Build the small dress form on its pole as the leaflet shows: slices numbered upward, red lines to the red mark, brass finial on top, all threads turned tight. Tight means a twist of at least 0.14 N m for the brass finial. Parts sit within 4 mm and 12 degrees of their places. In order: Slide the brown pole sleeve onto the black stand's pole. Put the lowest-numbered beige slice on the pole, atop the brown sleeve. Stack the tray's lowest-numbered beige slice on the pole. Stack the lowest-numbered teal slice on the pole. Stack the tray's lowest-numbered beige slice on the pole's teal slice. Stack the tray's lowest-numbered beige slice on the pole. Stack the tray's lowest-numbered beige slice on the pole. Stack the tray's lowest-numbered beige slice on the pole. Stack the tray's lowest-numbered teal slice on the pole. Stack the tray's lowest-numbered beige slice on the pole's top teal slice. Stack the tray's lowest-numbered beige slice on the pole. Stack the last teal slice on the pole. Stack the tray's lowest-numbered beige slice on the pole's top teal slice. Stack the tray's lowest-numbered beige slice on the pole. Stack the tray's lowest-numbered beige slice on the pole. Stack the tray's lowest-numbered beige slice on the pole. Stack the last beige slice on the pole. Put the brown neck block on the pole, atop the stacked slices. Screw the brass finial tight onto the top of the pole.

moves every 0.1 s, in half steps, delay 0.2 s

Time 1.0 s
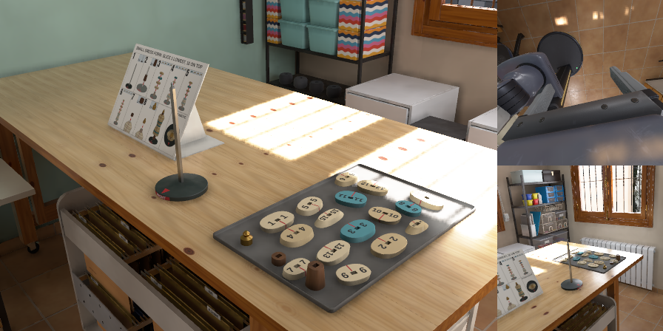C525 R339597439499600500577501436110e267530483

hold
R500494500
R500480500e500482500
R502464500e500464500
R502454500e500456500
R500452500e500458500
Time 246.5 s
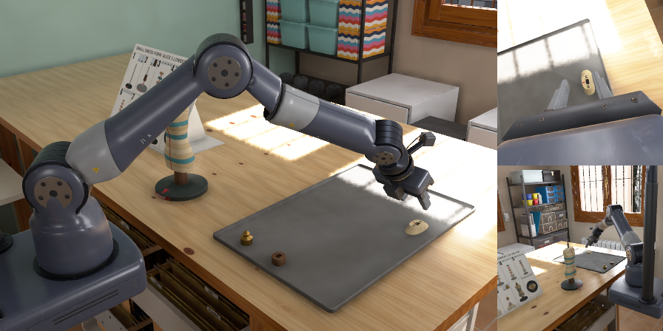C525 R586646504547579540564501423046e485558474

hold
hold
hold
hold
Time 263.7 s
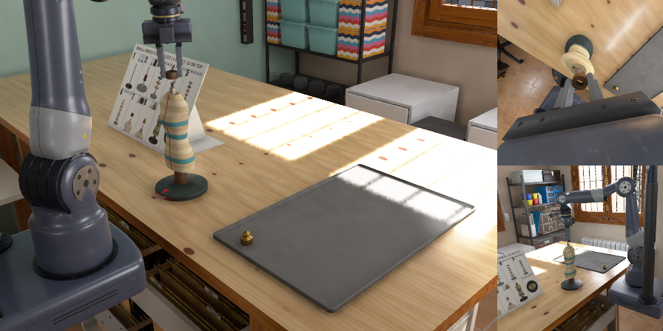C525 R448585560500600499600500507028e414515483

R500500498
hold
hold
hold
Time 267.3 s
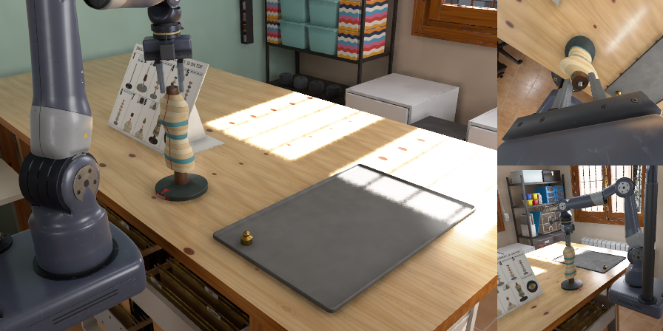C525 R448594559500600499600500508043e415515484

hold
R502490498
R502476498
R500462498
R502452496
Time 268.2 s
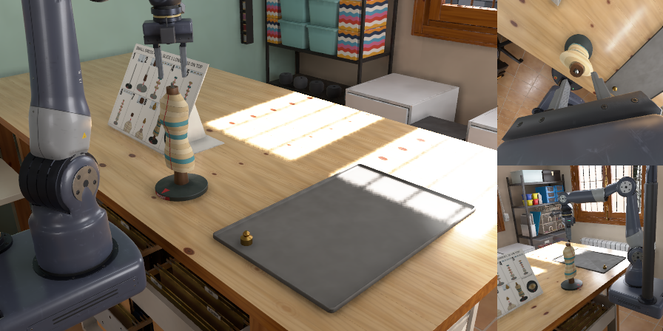C525 R451583554500600500600500508043e413514479

R559570410
R557580414498502500500
R553586418498504500500
R553590420
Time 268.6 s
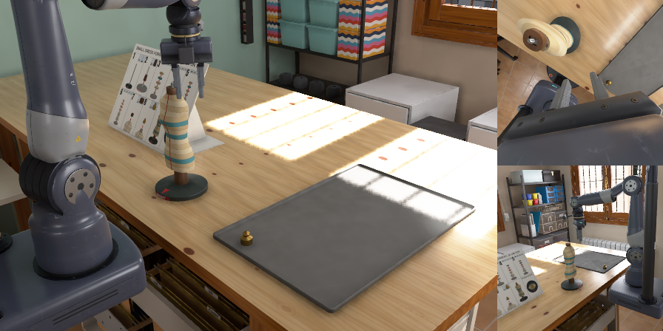C525 R464596535499600499600501506039e412514473

R551590420500502498500
R551590420500504498500
R549590422
R549594422498504500500
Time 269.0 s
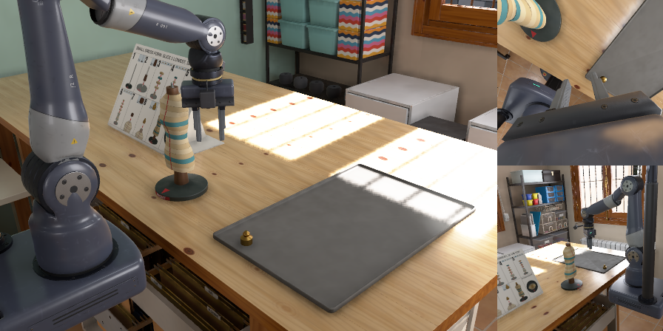C525 R475616518499600500600501504039e417514475

R549594422
R547594424500502498500
R538582435500502498500
R530566451
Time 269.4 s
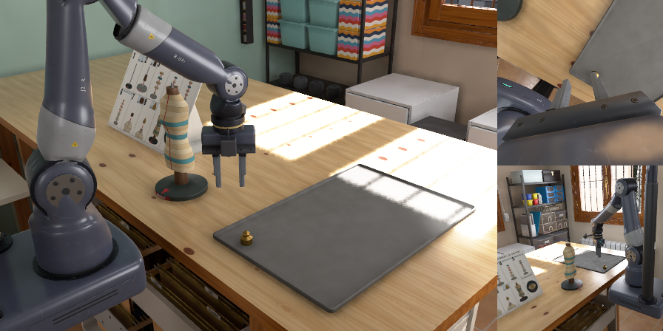C525 R485636501498600500600502502039e431517478

R521548467
R513532478
R506520488
R502510494
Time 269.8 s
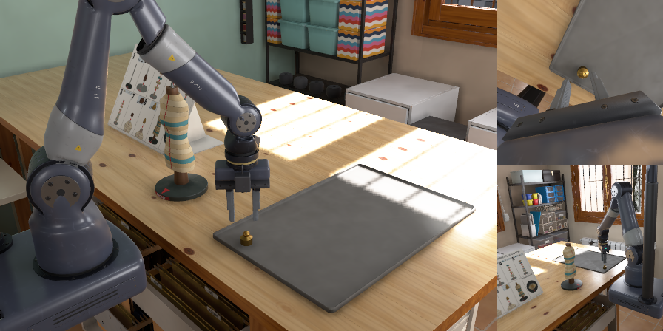C525 R490647493499600500600501501039e442521478

R502504498
hold
R500500500500502500500
hold
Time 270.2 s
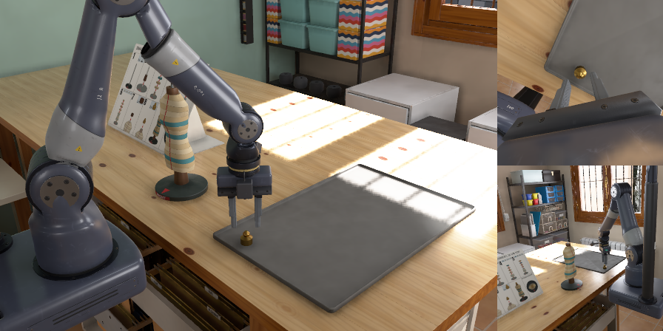C525 R490649492499600500600501501039e443521478

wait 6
R498498500
hold
hold
hold
R500518500
R500536500
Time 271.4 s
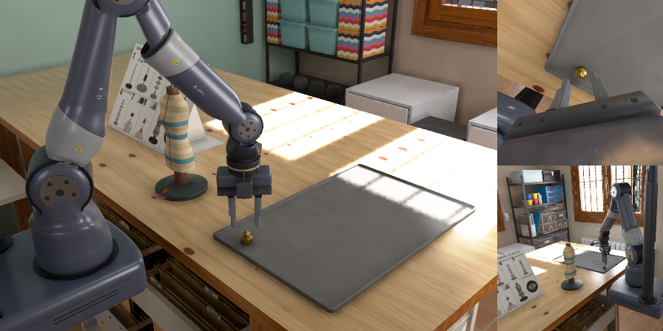C525 R490649493499600500600501500039e443521478

R498542500
R498538498
R498526498
R500516500500500500481
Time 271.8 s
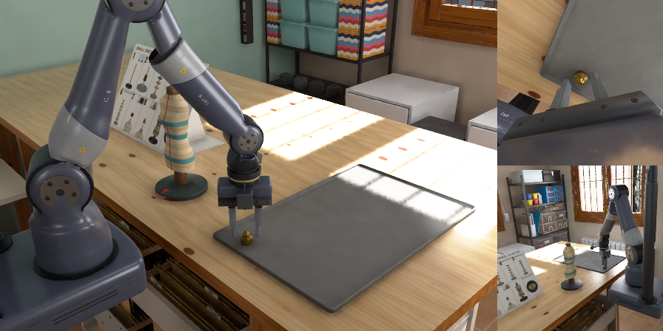C525 R490658493499600500600501500039e450525480

hold
hold
hold
R498498498
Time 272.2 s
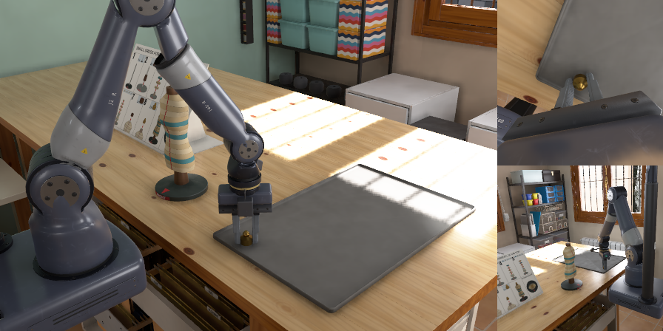C525 R490659493499600500600501500027e452526481

R498488498500500498493
R500474498
R500462500
R498452502500496500500
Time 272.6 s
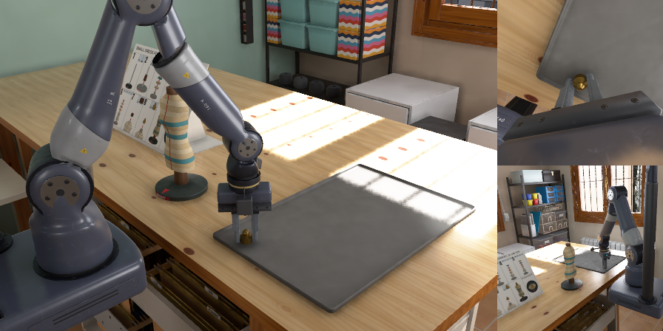C525 R490657493499600500600501500026e450525480

R487440516500484502500
R477428531500470502500
R468418547500452500500
R460410559500438500500
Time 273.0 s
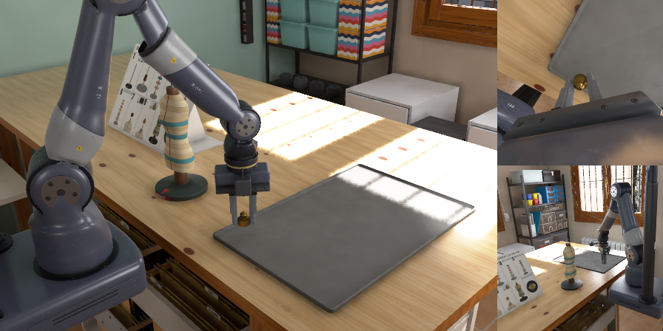C525 R488644496499600499599501512026e438519478

R456408563500430500500
R456410563502424500500
R456414563502422502500
R456418563500420502500
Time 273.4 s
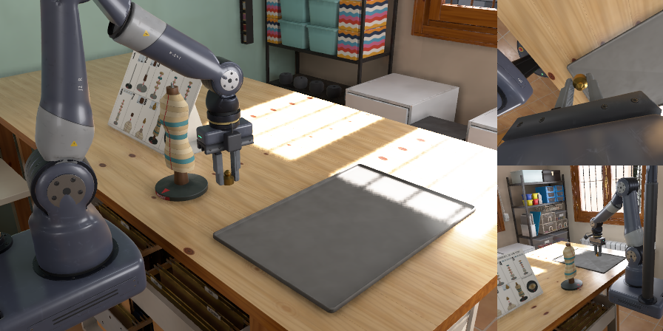C525 R479624509500600499580500560026e420515475

R456422561500420502500
R458426561500422502500
R460428563500422500500
R458428567502420500500
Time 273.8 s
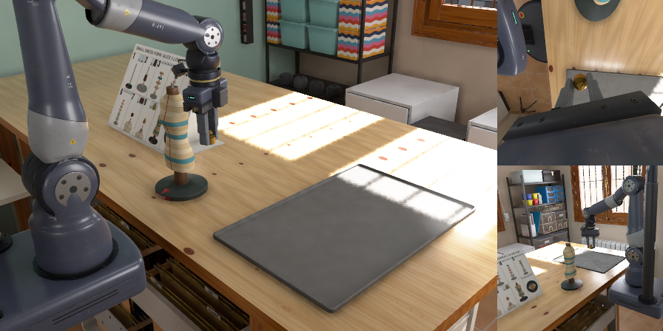C525 R469607523500600499532501595026e412514472

R456432571502420502500
R455434575500422502500
R453440582500424502500
R453448586500430502500
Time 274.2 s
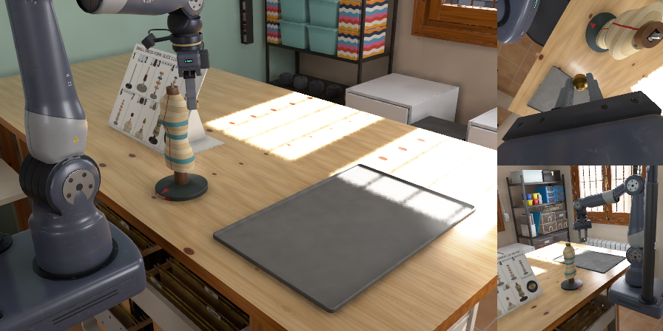C525 R460592538500600499472501596026e411513473

R457466577500446500500
R466484563502462500500
R476498545502474502500
R485506530502484502500
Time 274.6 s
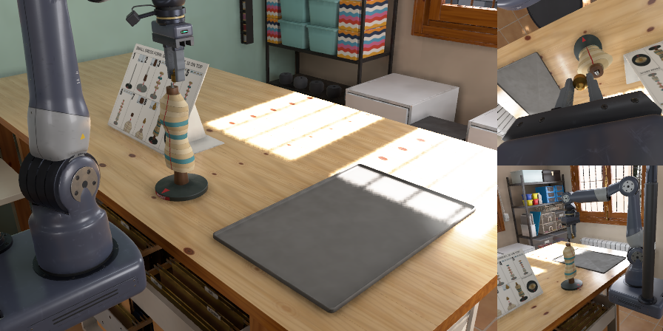C525 R450584556500600499433501575026e413514480

R491508516502492500500
R496504506500496500500
hold
hold
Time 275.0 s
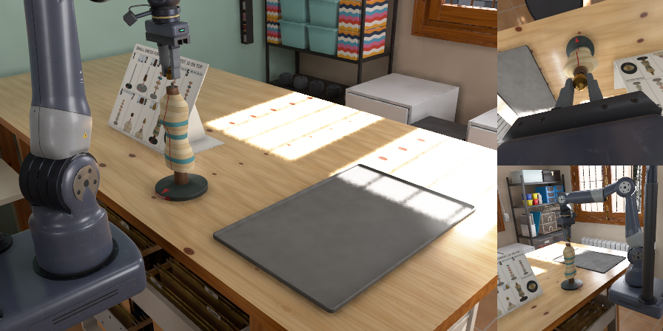C525 R448585560500600499429501570026e414515483

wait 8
R502498498
hold
hold
hold
R500502498
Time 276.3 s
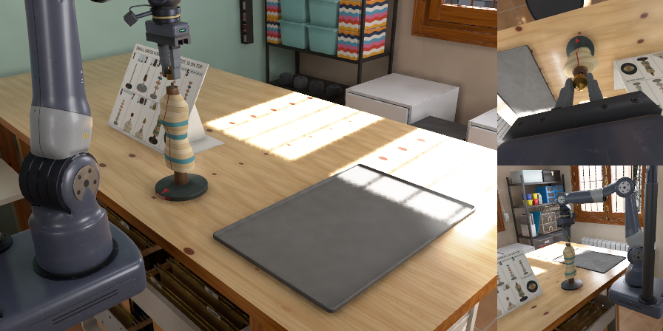C525 R448585560500600499429501570026e414515484

R500506496
R498510496
R500510498
R500510498
R500510498
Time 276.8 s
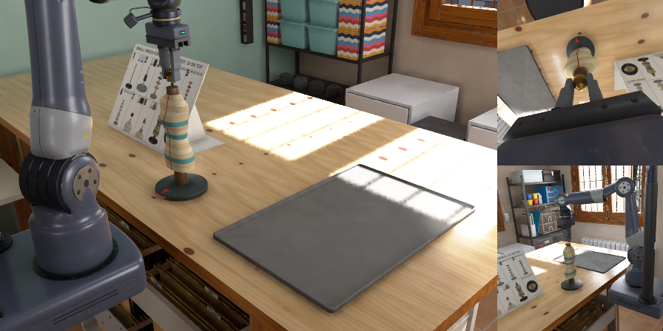C525 R448587560500600499429501570026e414515484

R500510498
R500506498
R502502498
hold
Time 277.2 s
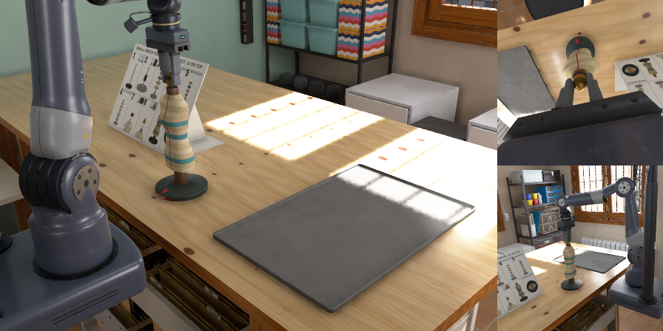C525 R448589560500600499429501570026e414515484

hold
R502502498500548500500
R502502498500596500500
R502502498500612500500
R502502498500616498500
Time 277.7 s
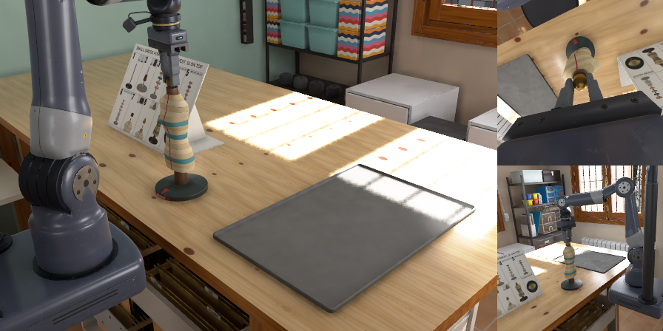C525 R448589560499600499457501590026e414515484

R502502498500616498500
R502502496500616500500
R502502496500616500500
R502502496500616500500
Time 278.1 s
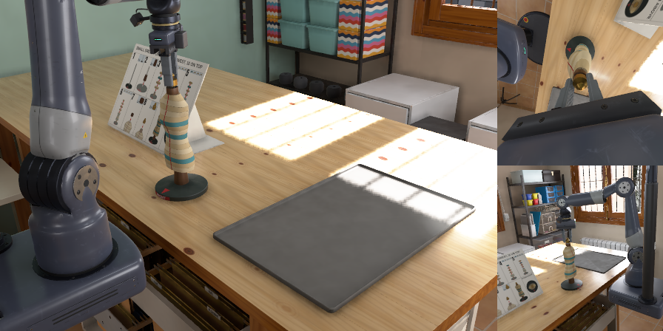C525 R448589560500600499541501591026e414515484

R502502496500616500500
R502502496500616500500
R502504496500614500500
R502504496500614500500
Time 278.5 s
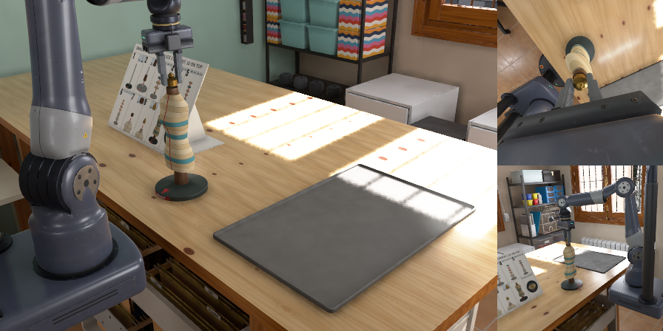C525 R448589560500600499599500516026e414515484

R500502494500616500500
R500504494500616500500
R500504496500616500500
R500504496500616502500
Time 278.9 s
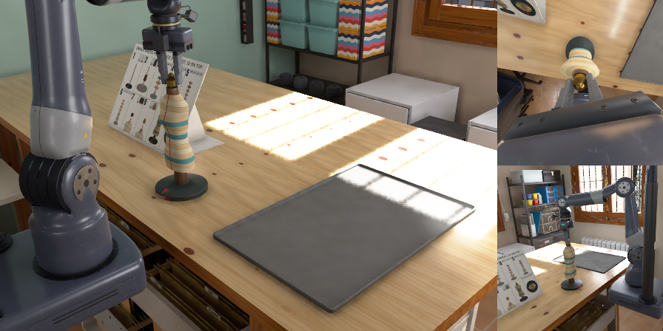C525 R448589560500600500576499436026e414515484

R500504496500614502500
R500504496500616500500
R498502496500616500500
R498504496500616502500
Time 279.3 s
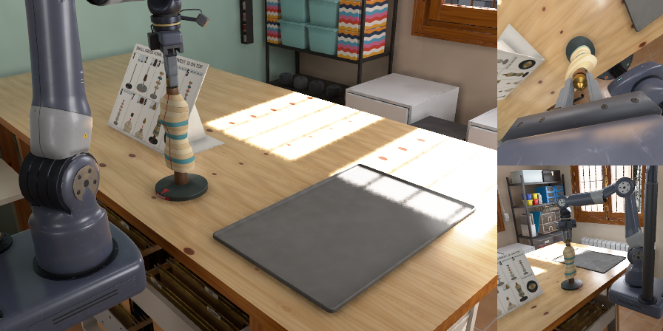C525 R448589560500600499512499401026e414515484

R498504496500614502500
R500504498500616500500
R500504498500616500500
R500504498500616500500
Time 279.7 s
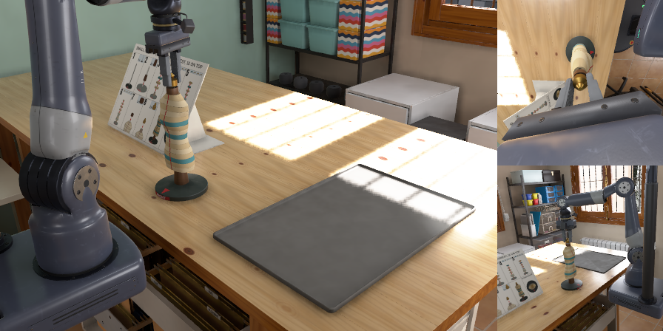C525 R448589560500600499424500435026e414515484

R500504498500616500500
R500504498500608500500
R500504498500566500500
R500504498500524500500
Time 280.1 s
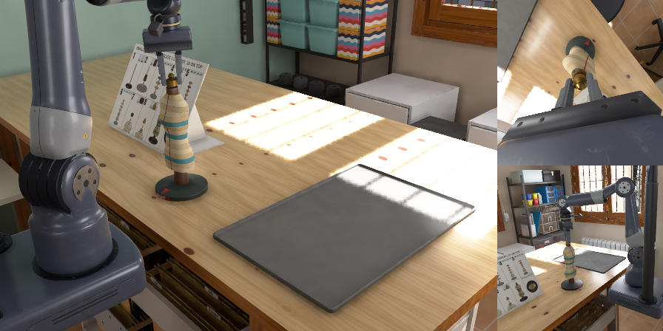C525 R448589560500600499400500509026e414515484

hold
hold
R500498498
hold
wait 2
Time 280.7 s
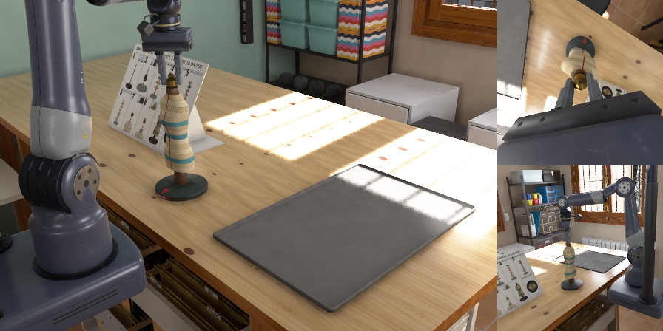C525 R448589560500600499401500513026e414515484

R500500498500500500510
hold
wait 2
R502498498500496500500
R502500498500462500500
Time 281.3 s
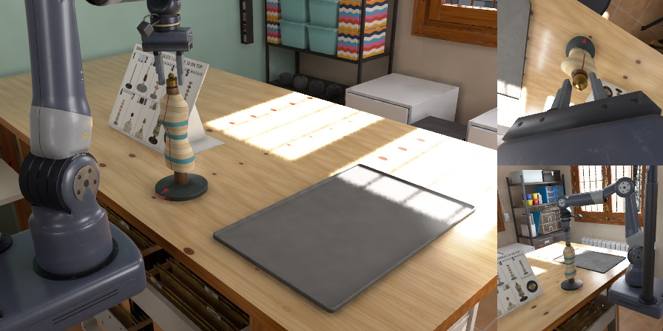C525 R448589560500600499401500513036e414515484

R500502498500416500500
R500502498500390500500
R500500498500384500500
R500500498500384502500
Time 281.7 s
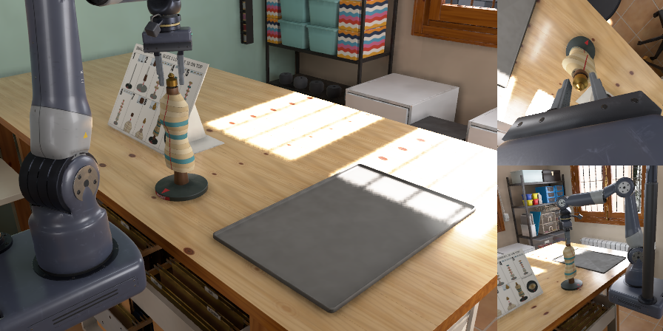C525 R448590560500600499404500471036e414515484

R500500498500384502500
R502500498500384500500
R500498498500386500500
R500498498500384500500
